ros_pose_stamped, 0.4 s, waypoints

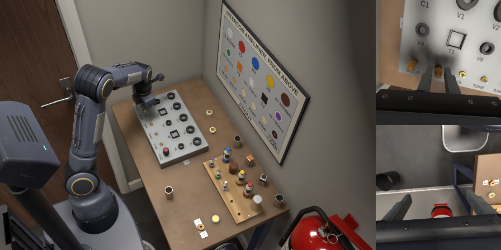R 330 -300 222, 0 0 -100, -3 100 0, 110. L 369 475 75, 0 0 -100, 20 -98 0, 23. Camera 166 -464 1224, 23 56 -80, 92 -39 0
right_pose: {position: {x: 0.3296, y: -0.2998, z: 0.2219}, orientation: {x: -0.014, y: 1.000, z: 0.002, w: 0.002}}
right_gripper: {position: 0.1100}
left_pose: {position: {x: 0.3692, y: 0.4752, z: 0.0753}, orientation: {x: 0.995, y: 0.103, z: 0.000, w: 0.000}}
left_gripper: {position: 0.0234}

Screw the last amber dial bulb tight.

right_pose: {position: {x: 0.3295, y: -0.2997, z: 0.2220}, orientation: {x: -0.014, y: 1.000, z: 0.002, w: 0.002}}
left_pose: {position: {x: 0.3688, y: 0.4749, z: 0.0760}, orientation: {x: 0.980, y: 0.198, z: -0.001, w: 0.001}}
left_gripper: {position: 0.0154}
